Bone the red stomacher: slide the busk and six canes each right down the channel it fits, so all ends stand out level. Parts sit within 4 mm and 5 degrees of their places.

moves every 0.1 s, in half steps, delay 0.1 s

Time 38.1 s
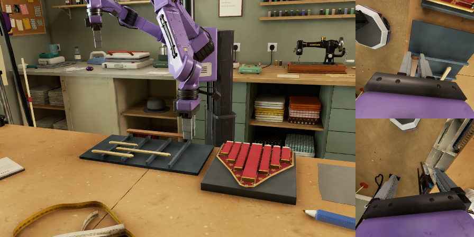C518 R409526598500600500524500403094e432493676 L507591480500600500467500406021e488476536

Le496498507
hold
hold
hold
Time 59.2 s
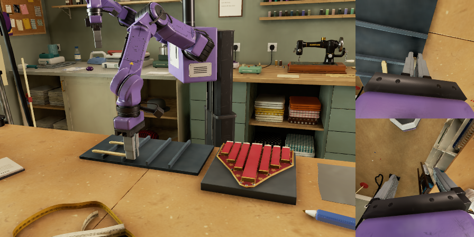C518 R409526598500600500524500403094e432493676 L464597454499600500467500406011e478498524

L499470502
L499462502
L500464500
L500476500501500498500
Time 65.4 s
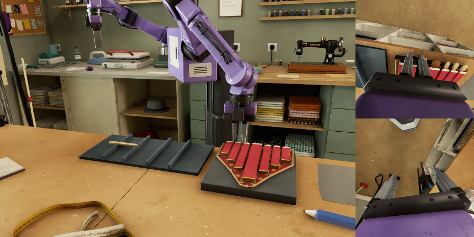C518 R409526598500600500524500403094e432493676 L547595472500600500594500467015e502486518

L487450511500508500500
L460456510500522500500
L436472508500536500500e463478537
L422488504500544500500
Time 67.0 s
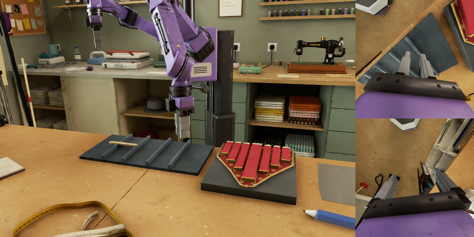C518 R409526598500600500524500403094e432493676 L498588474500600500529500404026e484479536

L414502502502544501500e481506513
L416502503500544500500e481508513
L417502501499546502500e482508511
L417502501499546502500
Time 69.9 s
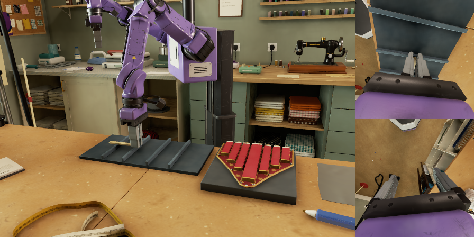C518 R409526598500600500524500403094e432493676 L464596474500600500467500406011e476486537

L500462500
L502464501
L502476501
hold
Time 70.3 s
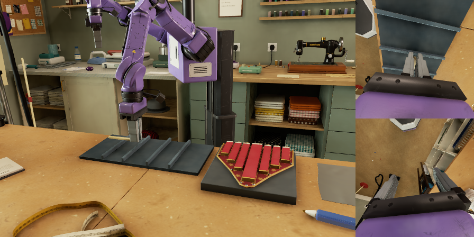C518 R409526598500600500524500403094e432493676 L464590474500600500467500406011e477483539

hold
L498500499
hold
L502500501500498500500
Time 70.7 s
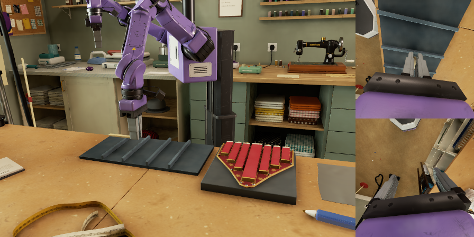C518 R409526598500600500524500403094e432493676 L464589474500600500467500406011e477483539

L518500505500492500500
L537500512500482500500
L559500517500470500500e509484512
L577498523500460500500e511480513
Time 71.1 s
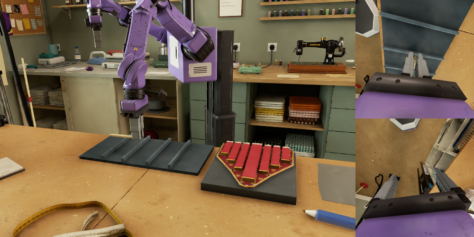C518 R409526598500600500524500403094e432493676 L468589475500600500473500404011e478481540

L587498526500454500500e514478512
L590498528500452500500e518478508
L590500528500452500500e519480506
L590500528501454498500e519482504
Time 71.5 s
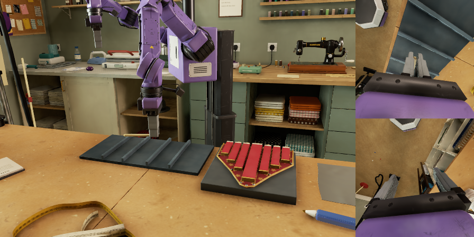C518 R409526598500600500524500403094e432493676 L483589479499600499500499400011e481477542

L589500525501454498500e520484502
L591500526501454498500e520486497
L591500526500452500500e521488496
L590500528500452500500e521490496
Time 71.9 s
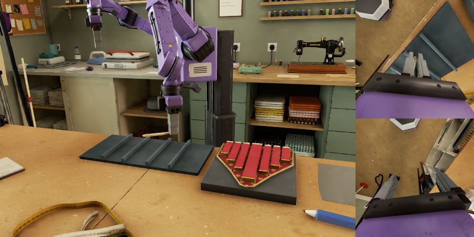C518 R409526598500600500524500403094e432493676 L498589484500600500528500404011e485474542

L590500528500452500500e521492491
L590500528501452498500e522492489
L590500528501454498500e522494485
L590500528501454498500e523496483
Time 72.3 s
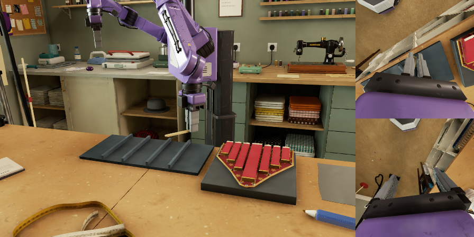C518 R409526598500600500524500403094e432493676 L514589489500600500555500416011e489473540

L589500525500454500500e524498481
L591500526500452500500
L590500528500452500500
L590498528501452498500
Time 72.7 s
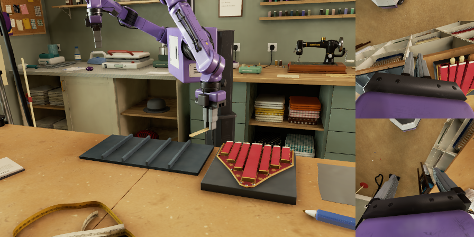C518 R409526598500600500524500403094e432493676 L530589493499600500576500435011e494472536

L590500528501454498500
L586504523501456498500e529508468
L567520512500464500500e530516462
L546534500500474500500e528522458
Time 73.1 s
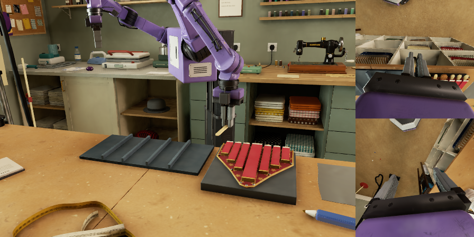C518 R409526598500600500524500403094e432493676 L545590498500600500591500458011e500473531

L520532488498484499500e519520467
L503520479
L493508475
L491502479
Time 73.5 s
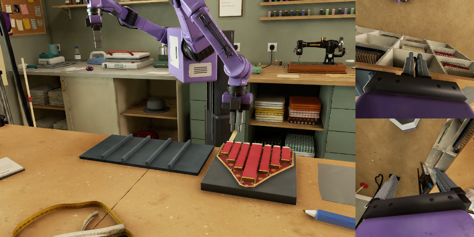C518 R409526598500600500524500403094e432493676 L549594495500600500594500467011e502476526

L494500485
hold
hold
hold
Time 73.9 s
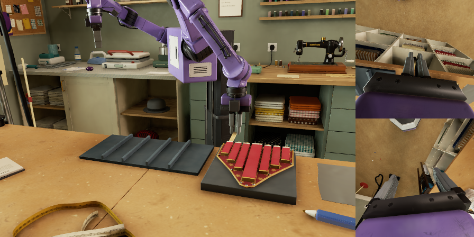C518 R409526598500600500524500403094e432493676 L548595493500600499594500467011e502477526

hold
L493500484
L487500463
L478500437
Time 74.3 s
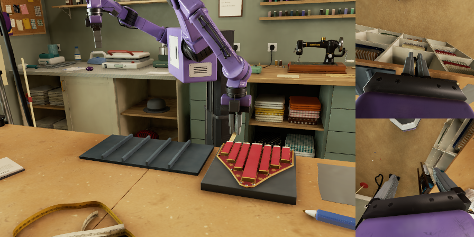C518 R409526599500600500524500403094e432493676 L547595490500600499594500467011e502478525

L472500423
L473500425
L478500437
L485500457
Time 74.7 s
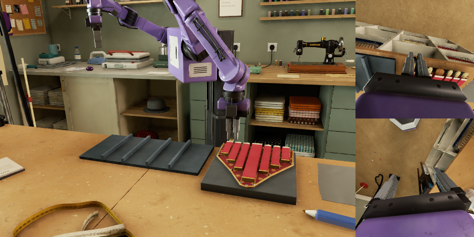C518 R409526598500600500524500403094e432493676 L542595478500600500594500467011e500482522

L489500471
hold
hold
L499498497
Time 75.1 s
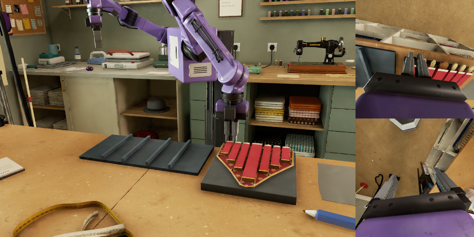C518 R409526598500600500524500403094e432493676 L541595474500600500594500467011e500483521

hold
hold
L499500497500500500510
L499500497500500500504
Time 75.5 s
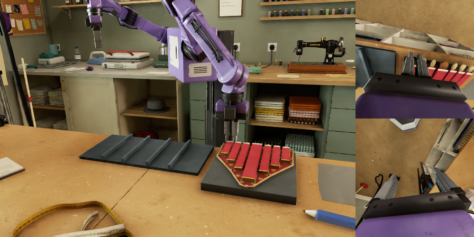C518 R409526598500600500524500403094e432493676 L541595474500600500594500467021e500483521

hold
hold
L501488503
L502466508
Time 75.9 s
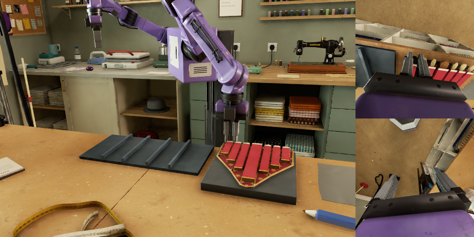C518 R409526598500600500524500403094e432493676 L541595474500600500594500467015e500483521

L509438505e487478527
L521414496e491474529
L532400484500500500540e500476525
L542398475500500500540e511478518
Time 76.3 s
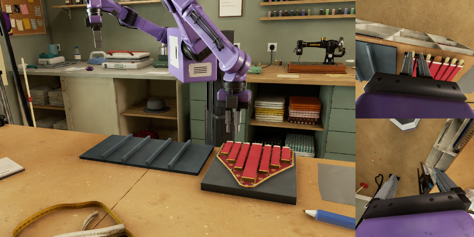C518 R409526598500600500524500403094e432493676 L544581473500600500594500467019e499479526

L542408475500500500540e516482512
L535428478500500500540e515488506
L522452485500500500535
L511476492
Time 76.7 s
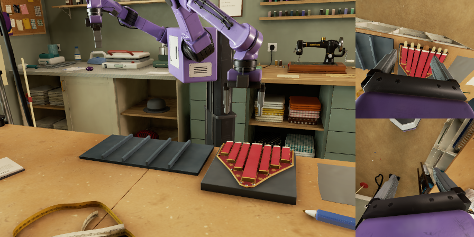C518 R409526598500600500524500403094e432493676 L550568470500600499594500467094e501476527

hold
hold
hold
hold
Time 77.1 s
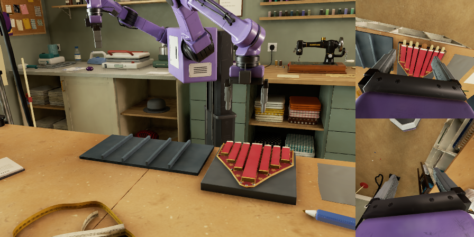C518 R409526598500600500524500403094e432493676 L550567469500600499594500467094e501476527

hold
hold
hold
hold
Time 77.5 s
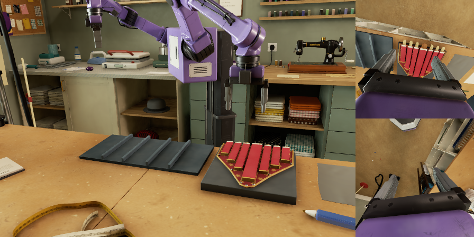C518 R409526598500600500524500403094e432493676 L550567469500600499594500467094e501476527

hold
hold
hold
hold
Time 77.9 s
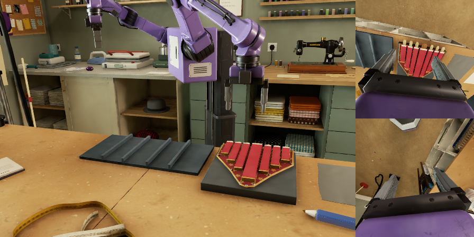C518 R409526598500600500524500403094e432493676 L550567469500600500594500467094e501476527

done
